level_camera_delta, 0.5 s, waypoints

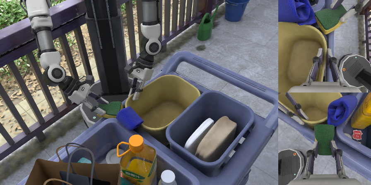R -188 737 658, 70 71 -11, -15 0 -99, 36. L -66 744 723, -36 85 -39, -73 1 69, 11. Camera 1699, -4 71 70, 100 6 0

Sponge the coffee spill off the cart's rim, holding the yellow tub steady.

R520502522500500501498 L500501500500501500496
